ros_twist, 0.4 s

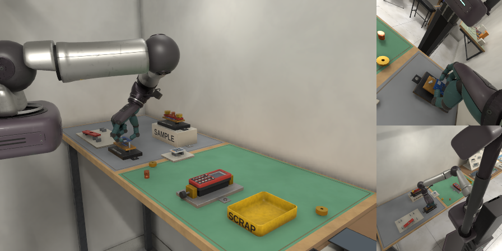R 376 233 49, 1 0 -100, -97 -24 -1, 16, tips 17 25 107, 17 67 108, 6 45 63, -10 43 56, -22 41 51. Base. Camera 114 -811 379, 42 87 -25, 90 -44 -1

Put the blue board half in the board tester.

twist: {linear: {x: 0.001, y: -0.001, z: -0.019}, angular: {x: 0.00, y: 0.00, z: 0.00}}
gripper: {position: 0.001}
thumb: {thumb_x: 0.000, thumb_y: 0.000, thumb_z: 0.000}
index: {index_x: 0.000, index_y: 0.000, index_z: 0.000}
middle: {middle_x: 0.000, middle_y: 0.000, middle_z: 0.000}
ring: {ring_x: 0.000, ring_y: 0.000, ring_z: 0.000}
little: {little_x: 0.000, little_y: 0.000, little_z: 0.000}
cmd_vel: {linear: {x: 0.000, y: 0.000}, angular: {z: 0.000}}
